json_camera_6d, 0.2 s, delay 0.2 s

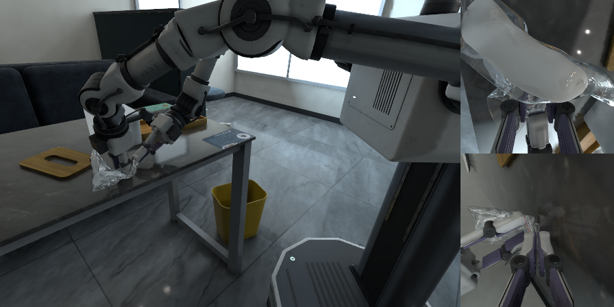R -249 10 666, -57 73 -38, 29 60 74, 1. L -280 32 625, -17 66 73, -77 -55 32, 19. Camera 1096, 4 -89 -45
{"right": {"position": [-0.249, 0.010, 0.666], "rotation": [-0.772, -0.313, 0.554, 0.288, 0.604, 0.743], "gripper": 0.001}, "left": {"position": [-0.280, 0.032, 0.625], "rotation": [-0.617, 0.507, -0.602, -0.769, -0.553, 0.323], "gripper": 0.019}}

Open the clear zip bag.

{"right": {"position": [-0.249, 0.010, 0.666], "rotation": [-0.771, -0.313, 0.554, 0.288, 0.605, 0.742], "gripper": 0.000}, "left": {"position": [-0.279, 0.031, 0.624], "rotation": [-0.618, 0.507, -0.601, -0.768, -0.552, 0.324], "gripper": 0.042}}
